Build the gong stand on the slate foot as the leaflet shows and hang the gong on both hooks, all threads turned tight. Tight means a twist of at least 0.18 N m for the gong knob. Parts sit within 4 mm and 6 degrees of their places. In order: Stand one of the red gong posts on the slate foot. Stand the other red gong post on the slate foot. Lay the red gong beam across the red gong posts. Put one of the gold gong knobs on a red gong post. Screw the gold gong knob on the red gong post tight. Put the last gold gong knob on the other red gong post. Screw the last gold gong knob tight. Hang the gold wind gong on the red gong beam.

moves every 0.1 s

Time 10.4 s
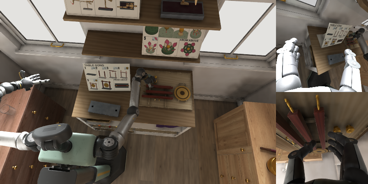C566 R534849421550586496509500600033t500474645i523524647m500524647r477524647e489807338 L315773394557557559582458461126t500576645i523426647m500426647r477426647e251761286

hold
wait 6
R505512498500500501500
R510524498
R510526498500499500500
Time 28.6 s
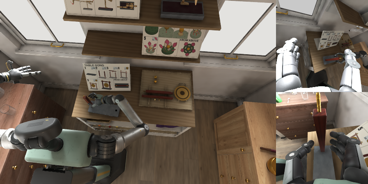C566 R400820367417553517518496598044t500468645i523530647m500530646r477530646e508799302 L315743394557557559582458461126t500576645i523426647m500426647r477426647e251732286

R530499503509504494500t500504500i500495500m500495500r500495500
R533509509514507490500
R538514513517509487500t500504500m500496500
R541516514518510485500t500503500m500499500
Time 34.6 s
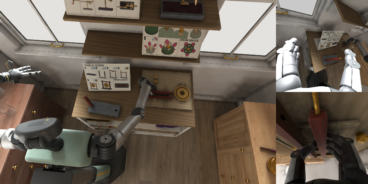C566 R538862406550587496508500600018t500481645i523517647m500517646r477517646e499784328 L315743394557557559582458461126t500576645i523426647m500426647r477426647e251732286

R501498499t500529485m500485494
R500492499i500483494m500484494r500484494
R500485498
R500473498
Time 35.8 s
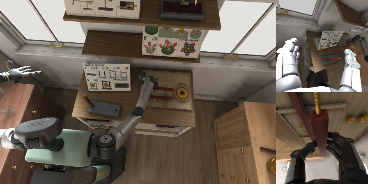C566 R538840406550587496508500600018t500482644i523517647m500517646r477517646e500783328 L315743394557557559582458461126t500576645i523426647m500426647r477426647e251732286

R500498498
hold
hold
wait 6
R490499496509497495500e506515483
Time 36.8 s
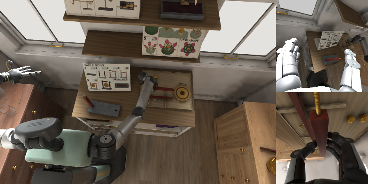C566 R538840406550587496508500600018t500482644i523517647m500517646r477517646e500783328 L315743394557557559582458461126t500576645i523426647m500426647r477426647e251732286

R480500494519494490500
R472500489523493490500
R469497486523492494500
R465496482523491501500
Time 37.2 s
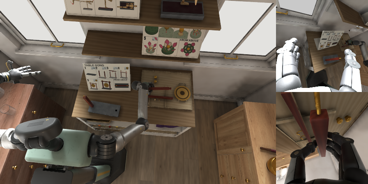C566 R527839403559576527496469595018t500482644i523517647m500517646r477517646e509794308 L315743394557557559582458461126t500576645i523426647m500426647r477426647e251732286

R462495478522489507500
R460491475519488512500
R461486473515487515500e533477454
R461480474511487518500e528476461
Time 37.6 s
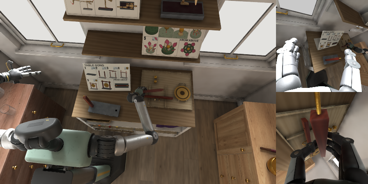C566 R509836393540572556488443581018t500482644i523517647m500517646r477517646e524788285 L315743394557557559582458461126t500576645i523426647m500426647r477426647e251732286

R462477475509487520500e523473466
R464476478505489522500e520473473
R467477480502490524500e516473480
R468477480498491525500
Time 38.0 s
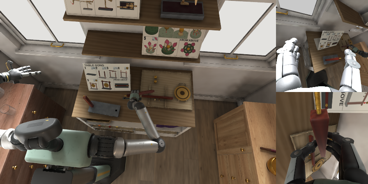C566 R492827383506574567496434575018t500482644i523517647m500517646r477517646e533776273 L315743394557557559582458461126t500576645i523426647m500426647r477426647e251732286

R469479479495492526500
R470479480492494526500
R471481480490495524500
R472481480489495524500
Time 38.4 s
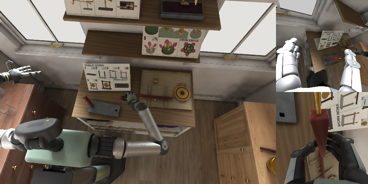C566 R478819374471577557512444582018t500482644i523517647m500517646r477517646e536768270 L315743394557557559582458461126t500576645i523426647m500426647r477426647e251732286

R471482481487495524500i500482492r500483493
R470483482486495524500e500500505
R470485483487496523500e499501506
R470488483486495523500
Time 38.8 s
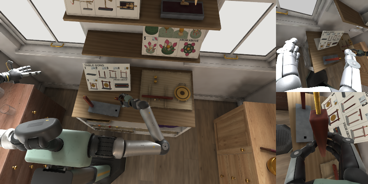C566 R463813365442572539522468592018t500482644i523517646m500517646r477517646e537767271 L315743394557557559582458461126t500576645i523426647m500426647r477426647e251732286

R471491485487495523500
R472493486487495523500
R473496486487495522500
R482497491492497515500
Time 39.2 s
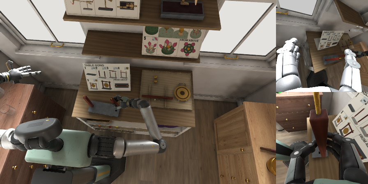C566 R450810359419554521521494598018t500482644i523517646m500517646r477517646e533776273 L315743394557557559582458461126t500576645i523426647m500426647r477426647e251732286

R493498496497499506500
hold
R501499499
hold
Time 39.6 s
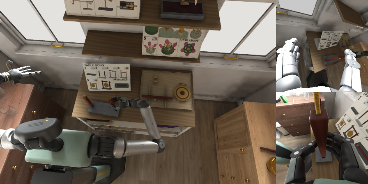C566 R448810358416550519520498598018t500482644i523517646m500517646r477517646e532777273 L315743394557557559582458461126t500576645i523426647m500426647r477426647e251732286

hold
hold
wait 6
R500507499
R501515498500500501500
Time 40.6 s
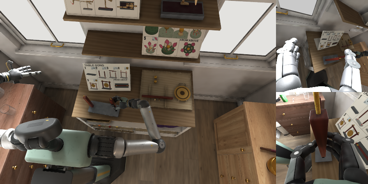C566 R448812358416550518520498598018t500482644i523517646m500517646r477517646e532778273 L315743394557557559582458461126t500576645i523426647m500426647r477426647e251732286

R501518498
R501516498
R500510498
hold
